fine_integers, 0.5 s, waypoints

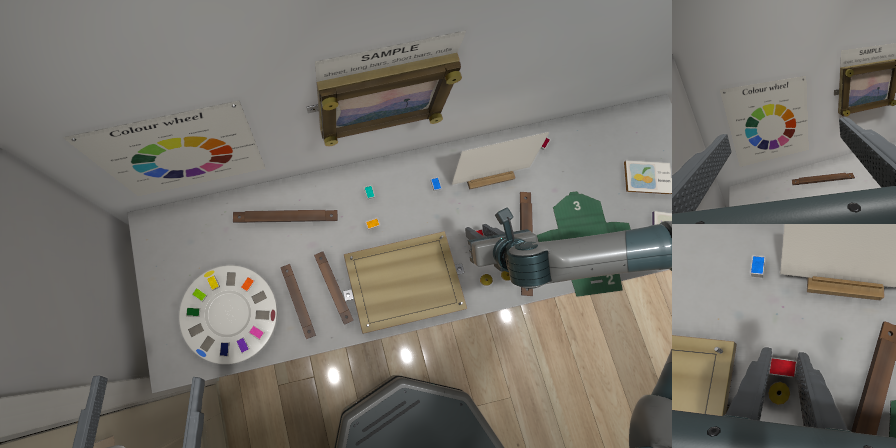R 513 -405 853, 43 -17 -89, -37 -93 0, 30. L 565 263 1271, 81 -55 -21, -55 -83 6, 128. Base. Camera 465 19 2000, 20 -13 -97, -54 -84 0
51298,-40466,85279,29178,-5632,7119,2954,56467,26317,127059,20939,-5747,16670,12800,0,0,0

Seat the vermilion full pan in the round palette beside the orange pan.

62567,-24501,89851,29608,-4203,7247,2460,56528,26351,127015,20954,-5742,16647,12800,-15,15,1
